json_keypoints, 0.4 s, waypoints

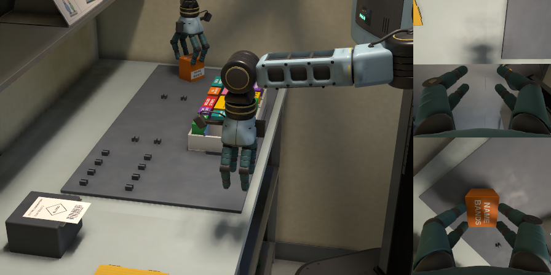R 409 -577 84, 1 0 -100, -47 88 0, 50, tips 19 -33 131, 19 34 131, -19 33 131, -19 -33 131. L 559 258 135, 0 0 -100, -51 -86 0, 49, tips 19 33 131, 19 -32 131, -19 -32 131, -19 32 131. Base. Camera 992 1365 810, -28 -85 -45, -95 31 0
{"right": {"points": [408.3, -577.3, 204.3, 425.4, -608.5, 84.4, 392.4, -546.4, 84.2], "thumb": [18.7, -32.9, 130.7], "index": [18.6, 33.7, 131.1], "middle": [-18.6, 33.4, 131.0], "ring": [-18.6, -33.2, 130.9]}, "left": {"points": [559.5, 258.0, 255.2, 541.7, 229.0, 135.1, 576.9, 287.9, 135.3], "thumb": [18.6, 32.5, 130.6], "index": [18.6, -32.3, 131.0], "middle": [-18.6, -32.4, 131.0], "ring": [-18.6, 32.2, 131.0]}, "base": [0.0, 0.0, 0.000]}

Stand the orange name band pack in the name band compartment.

{"right": {"points": [418.3, -562.1, 236.5, 435.2, -584.2, 116.5, 402.5, -539.5, 116.5], "thumb": [18.7, -29.1, 130.2], "index": [18.6, 27.3, 130.3], "middle": [-18.6, 26.9, 130.1], "ring": [-18.6, -26.8, 130.1]}, "left": {"points": [559.1, 257.8, 255.2, 541.5, 229.9, 134.9, 576.9, 287.9, 135.4], "thumb": [18.6, 32.3, 130.6], "index": [18.6, -31.6, 131.0], "middle": [-18.6, -32.5, 131.1], "ring": [-18.6, 31.4, 131.0]}, "base": [-0.4, -0.6, 0.000]}
